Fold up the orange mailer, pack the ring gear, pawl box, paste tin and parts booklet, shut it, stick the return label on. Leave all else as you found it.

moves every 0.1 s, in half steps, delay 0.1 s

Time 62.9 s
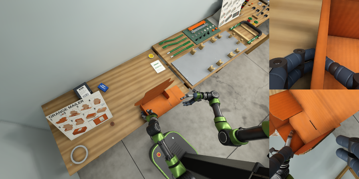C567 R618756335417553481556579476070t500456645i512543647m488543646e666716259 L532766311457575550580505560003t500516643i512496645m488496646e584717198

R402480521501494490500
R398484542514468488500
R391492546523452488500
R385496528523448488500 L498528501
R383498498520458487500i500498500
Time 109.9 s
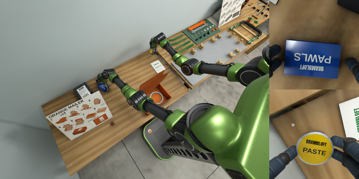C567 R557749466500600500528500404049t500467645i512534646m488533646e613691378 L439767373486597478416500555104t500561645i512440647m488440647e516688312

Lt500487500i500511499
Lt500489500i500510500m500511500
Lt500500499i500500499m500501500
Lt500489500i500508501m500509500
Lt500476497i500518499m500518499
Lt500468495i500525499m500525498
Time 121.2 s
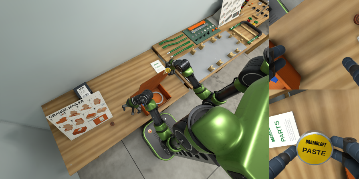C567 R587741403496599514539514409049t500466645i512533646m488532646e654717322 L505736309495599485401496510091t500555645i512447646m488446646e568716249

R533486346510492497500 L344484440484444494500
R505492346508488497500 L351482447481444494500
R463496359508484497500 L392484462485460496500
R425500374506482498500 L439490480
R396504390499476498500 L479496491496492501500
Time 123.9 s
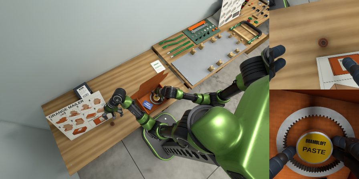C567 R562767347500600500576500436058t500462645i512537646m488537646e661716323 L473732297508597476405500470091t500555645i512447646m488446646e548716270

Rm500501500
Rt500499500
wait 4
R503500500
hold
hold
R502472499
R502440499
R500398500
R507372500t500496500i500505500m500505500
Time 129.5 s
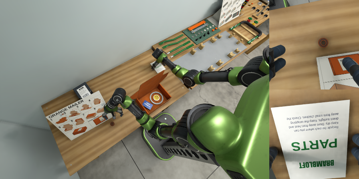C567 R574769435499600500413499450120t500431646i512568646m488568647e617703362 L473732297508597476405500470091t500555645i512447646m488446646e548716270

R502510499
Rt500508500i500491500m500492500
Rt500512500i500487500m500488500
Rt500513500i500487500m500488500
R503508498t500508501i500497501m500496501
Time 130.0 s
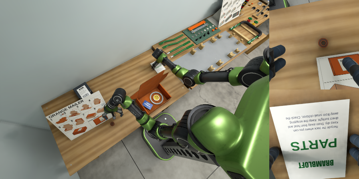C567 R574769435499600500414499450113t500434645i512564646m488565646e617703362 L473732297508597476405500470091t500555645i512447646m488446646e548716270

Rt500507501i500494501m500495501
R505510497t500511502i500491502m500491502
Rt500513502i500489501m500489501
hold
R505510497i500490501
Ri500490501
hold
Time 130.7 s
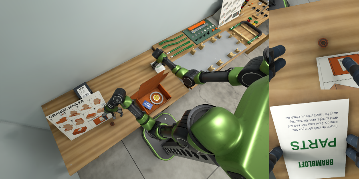C567 R574769435499600500414499450101t500440645i512558646m488559646e617703362 L473732297508597476405500470091t500555645i512447646m488446646e548716270

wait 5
R503478498
R505452497
R507408493498496501500
R513382481497490500500
R538392446493472500500
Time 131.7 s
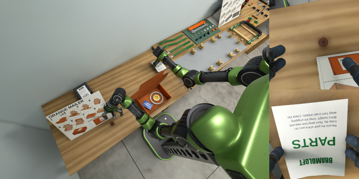C567 R574761435499600500414499449098t500442646i512557646m488557647e618703361 L472732298508597476405500470091t500555645i512447646m488446646e548716270

R562424411487454499500
R587454388482442498500
R599470380482438498500
R607474381482436498500
R609476380484438499500
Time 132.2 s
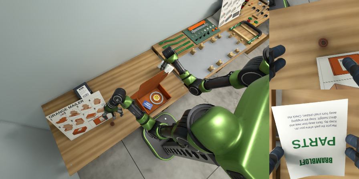C567 R588747416501600490435493424098t500442646i512557646m488557647e630712348 L473732297508597476405500470091t500555645i512447646m488446646e548716270

R602474378487438499500
R589472370492440499500
R563474359497444500500
R535478350503446498500
R500486345507450500500
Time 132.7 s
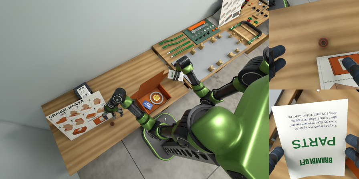C567 R606742390506599486472488405098t500442646i512557646m488557647e650717325 L473732297508597476405500470091t500555645i512447646m488446646e548716270

R469492350510454500500
R432498364512456503500
R403502382512460506500
R378502403510462510500
R365502417505464511500
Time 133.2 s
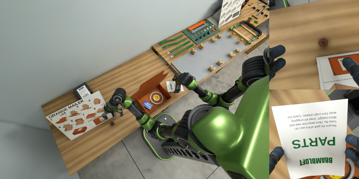C567 R596740362509600498504497400098t500442646i512557646m488557647e668715318 L473732297508597476405500470091t500555645i512447646m488446646e548716270

R356504426503466510500
R355508432500466510500
R368524440497468510500
R389542452496472508500
R428568468497482507500
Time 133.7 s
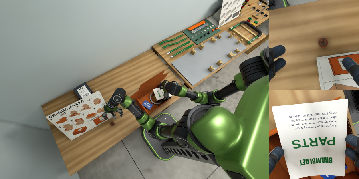C567 R570742349503600501527500404098t500442646i512557646m488557647e654717325 L472732297508597476405500470091t500555645i512447646m488446646e548716270

R463586482
R488588494
R497580500
R500562500
R500548500
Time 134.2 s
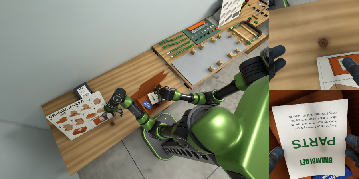C567 R561759345501600500534500406098t500442646i512557646m488557647e651717325 L473732297508597476405500470091t500555645i512447646m488446646e548716270

R502528499
R502514499t500507501i500493501m500494501
Rt500503500i500497500m500498500
Rt500500501i500501500m500501500
Rt500499500i500502500m500502500
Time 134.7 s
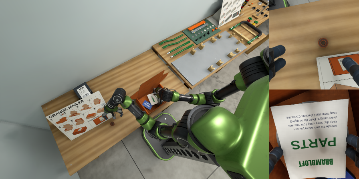C567 R561764345500600500534500406100t500441645i512558646m488558646e652717325 L473732297508597476405500470091t500555645i512447646m488446646e548716270

Rt500498500i500503500m500503500
Rt500497500i500504500m500504500
Rt500495500i500505500m500504500
hold
hold
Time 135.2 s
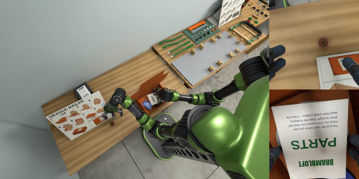C567 R561764345500600500534500406111t500436645i512564646m488563646e652717325 L472732297508597476405500470091t500555645i512447646m488446646e548716270

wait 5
R500472500 Lt500490500i500509500m500509500
R498438501 Lt500486500i500513500m500513500
R501398502 Lt500487500i500513500m500513500
R515374504t500504500i500495500m500495500 Lt500487500i500512500m500512500
R551376510498504497500t500512500i500487500m500488500 Lt500488500i500512500m500512500
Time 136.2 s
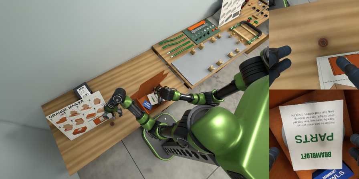C567 R560756346500600500534500406113t500434645i512565646m488564646e651717325 L473732297508597476405500470068t500543645i512458646m488458646e548716270

R592392518494508495500t500512500i500487500m500488500 Lt500488500i500512500m500512500
R621412529493514493500t500512500i500487500m500488500 Lt500488500i500512500m500512500
R634424542490516493500t500512500i500487500m500488500 Lt500493500i500508500m500508500
R629432563491518491500t500512500i500487500m500488500 Lt500493499i500505499m500506499
R616436587493516490500t500512500i500487500m500488500 Lt500498500i500502500m500502500
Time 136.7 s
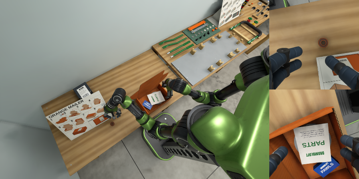C567 R577734350502600496528496404080t500451646i512547646m488548646e657717324 L473732297508597476405500470034t500525645i512474646m488474646e548716270

R588442612494514492500t500512500i500488500m500488500 Lt500495499i500504499m500504499
R560448632497512495500t500512500i500488500m500488500 Lt500485495i500513497m500512497
R533448646498506501500t500512500i500488500m500488500 Lt500499500i500501500m500501500
R517444650500500507500t500512500i500489500m500488500 Lt500492498i500507499m500507499
R495432644499490516500t500504499i500497500m500497500 Lt500508503i500496502m500496502
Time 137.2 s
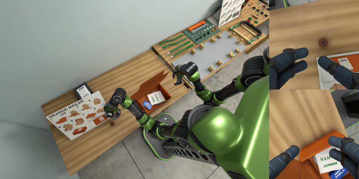C567 R594722372505599491519490402043t500469646i512529646m488530647e653717323 L473732297508597476405500470014t500514642i512483645m488483645e548716270

R476420635497480524500t500513496i500490498m500490498
R453412623495472531500t500502500i500499500m500498500
R433412617492466533500t500511497i500492498m500491498
R422420615486466532500t500498502i500501501m500500501
R416430619482468530500t500506499i500495499m500495499
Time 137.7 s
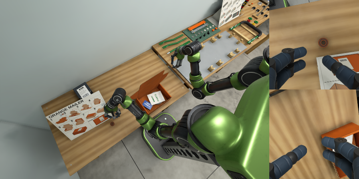C567 R587707399490599486534490406022t500481644i512520645m488520646e635714344 L473732297508597476405500470025t500522645i512480646m488479646e548716270

R418440625478474531500t500495502i500503501m500503501
R421444630476478535500
R429446634483482544500
R440444632492486555500
R461432624517502564500
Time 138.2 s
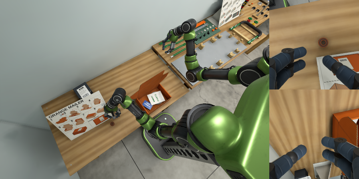C567 R570694424473591469554487417024t500479645i512520646m488520646e625700372 L472732297508597476405500470026t500522645i512479646m488479646e548716270

R484422608535518566500
R500436572535522549500
hold
R503486510511506512500
hold
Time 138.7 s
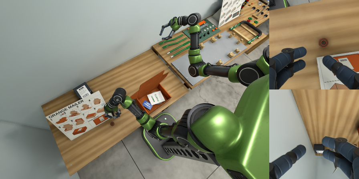C567 R564682444442580483549517415026t500478645i512521646m488521646e630698378 L473732297508597476405500470026t500522645i512479646m488479646e548716270

hold
hold
B497501500
B487504499
B474508499
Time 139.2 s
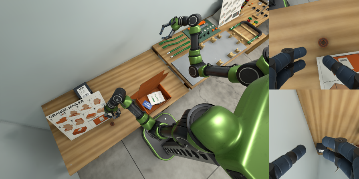C567 R564682445439578486548522415026t500478645i512521646m488521646e630698377 L473732297508597476405500470026t500522645i512479646m488479646e548716269

B460512498
B450516498
B443518498
B440519498
B441518497
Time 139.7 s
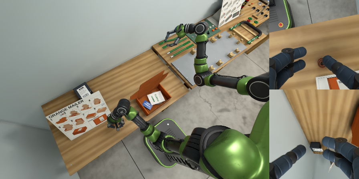C567 R572681427439578486547522414026t500478645i512521646m488521646e638699356 L479732280507597475404500470026t500522645i512479646m488479646e556716248

B447517497
B456514498
B467510499
B480506499
hold
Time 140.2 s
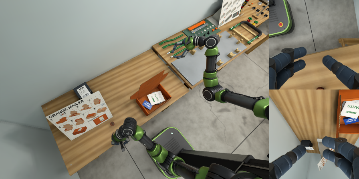C567 R582681399439578487546522414026t500478645i512521646m488521646e647698330 L488732253507597476404500471026t500522645i512479646m488479646e563716224

hold
hold
hold
R504494492
hold
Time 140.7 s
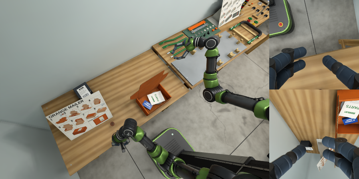C567 R582682398439578487546521414026t500478645i512521646m488521646e647698329 L488733252507597475404500471026t500522645i512479646m488479646e564716222

hold
hold
hold
hold
hold
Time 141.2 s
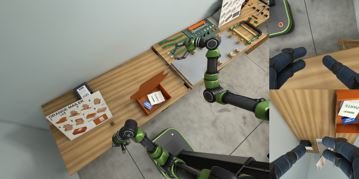C567 R583681397439578487546522414026t500478645i512521646m488521646e647698328 L489732251507597476404500471026t500522645i512479646m488479646e564716222

hold
hold
R500502497 L502502499
R502514499e498514501 L500514500e497514502
R502532499e498532501 L500532500e497532502
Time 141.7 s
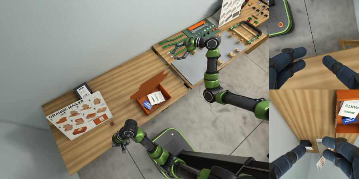C567 R583681397439578487546522414026t500478645i512521646m488521646e647699328 L489732251507597476404500471026t500522645i512479646m488479646e564716222

R502546499e498548501 L502548499e498548501
R502550499e500552503 L500550497e498554501
R500542497e498544504 L500542497e497546502
R500526497 L500526497e497530502
hold
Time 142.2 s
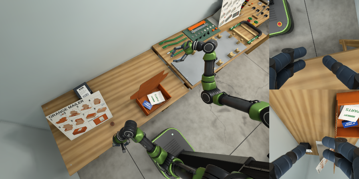C567 R583689397439578487546522414026t500478645i512521646m488521646e647707328 L489740251507597475404500471026t500522645i512479646m488479646e564724222

hold
hold
R471484464510500487500 L509484546521522502500
R442468431520498473500 L516470593543542501500
R419454401525498464500 L524456629560560503500
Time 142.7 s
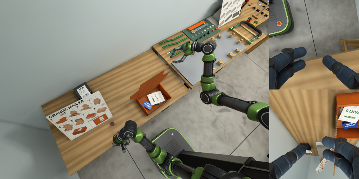C567 R583691397439578487546522414026t500478645i512521646m488521646e647709328 L489742251507597476404500472026t500522645i512479646m488479646e564726222

R412452391523498463500 L524452639567564503500
R408458386522500466500 L526448643568566502500
R407470387522502469500 L529444643568564502500
R403486390526504471500 L531442646570564503500
R399500393530506473500 L533442645570562503500
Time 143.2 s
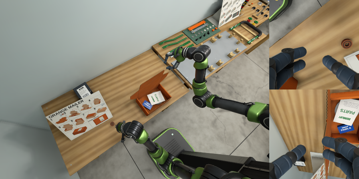C567 R564683376461592502553524418026t500478645i512521646m488521646e628706321 L493733281504598518401501517026t500522645i512479646m488479647e564726222

R395514396534506472500 L534442644570560503500
R400522402536506471500 L535442641570558503500
R429518428526504478500 L536440640570556503500
L534442634567552503500
R490502487 L527456597548536501500
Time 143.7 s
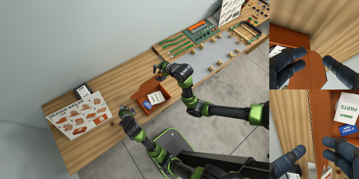C567 R544686356480595523555530422026t500478645i512521646m488521646e613705304 L500721311518581556417482553026t500522645i512479646m488479647e562725224

L518472554530520500500
hold
hold
L502498499
hold
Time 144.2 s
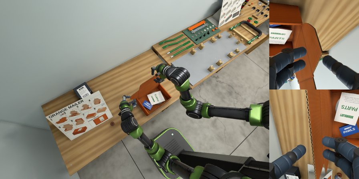C567 R543686355482595525555531423026t500478645i512521646m488521646e612705302 L504716324528568568427469561026t500522645i512479646m488479647e560725226

R502506503
R502516506
R502526509
R499532508
R497532510
